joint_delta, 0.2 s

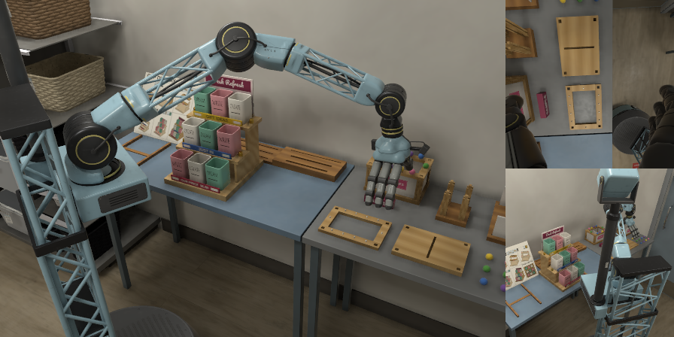R joints 8 62 -47 64 41 61 107, 823 -467 223, 6 -16 -99, -93 -37 0, 152, tips 0 -120 156, 30 118 160, 0 119 160, -30 119 160. Torso joints 599. Base. Camera -137 -1249 1020, 43 74 -52, 85 -52 -3

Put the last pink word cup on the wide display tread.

R460445484575483503504500t500500500i500500500m500500500r500499500 B500500500
